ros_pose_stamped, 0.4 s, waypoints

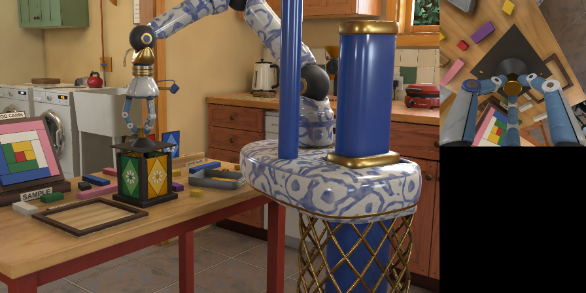R 281 414 208, 0 2 -100, -64 77 2, 21, tips 0 -19 145, 16 9 145, -16 9 145. Base. Camera -1143 913 441, 87 -46 -19, -46 -89 0
pose: {position: {x: 0.2814, y: 0.4143, z: 0.2083}, orientation: {x: -0.341, y: 0.940, z: 0.010, w: 0.005}}
gripper: {position: 0.0209}
thumb: {thumb_x: 0.0000, thumb_y: -0.0188, thumb_z: 0.1446}
index: {index_x: 0.0158, index_y: 0.0089, index_z: 0.1446}
middle: {middle_x: -0.0160, middle_y: 0.0094, middle_z: 0.1451}
base: {forward: 0.0000, left: 0.0000, turn_left: 0.000}

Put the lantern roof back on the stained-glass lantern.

pose: {position: {x: 0.2816, y: 0.4144, z: 0.2061}, orientation: {x: -0.341, y: 0.940, z: 0.010, w: 0.005}}
gripper: {position: 0.0061}
thumb: {thumb_x: 0.0000, thumb_y: -0.0108, thumb_z: 0.1414}
index: {index_x: 0.0037, index_y: 0.0029, index_z: 0.1386}
middle: {middle_x: -0.0046, middle_y: 0.0017, middle_z: 0.1390}
base: {forward: -0.0001, left: 0.0000, turn_left: 0.001}
